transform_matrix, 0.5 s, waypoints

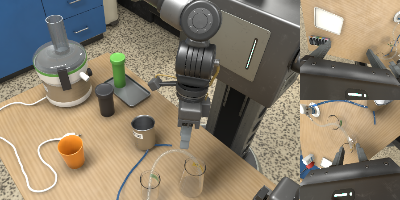R 413 90 170, 19 14 -97, -76 -60 -23, 36. L 511 368 252, 0 0 -100, 0 -100 0, 110. Camera 761 315 722, -49 -49 -72, -71 70 1
right matrix: 0.621 -0.762 0.186 0.413 -0.784 -0.605 0.140 0.090 0.006 -0.233 -0.972 0.170; gripper: 0.036
left matrix: 1.000 0.000 0.000 0.511 0.000 -1.000 0.000 0.368 0.000 0.000 -1.000 0.252; gripper: 0.110

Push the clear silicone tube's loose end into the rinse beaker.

right matrix: 0.622 -0.760 0.186 0.419 -0.783 -0.606 0.139 0.095 0.007 -0.232 -0.973 0.135
left matrix: 1.000 0.000 0.000 0.511 0.000 -1.000 0.000 0.367 0.000 0.000 -1.000 0.252
